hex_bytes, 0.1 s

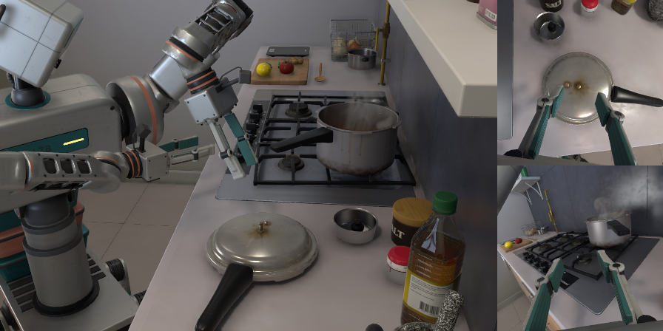R -140 543 1199, 77 7 63, 64 0 -77, 60. L -25 491 988, 40 90 -17, -39 0 -92, 57. Camera 1605, -1 45 89, 100 3 0

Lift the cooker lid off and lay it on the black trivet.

done
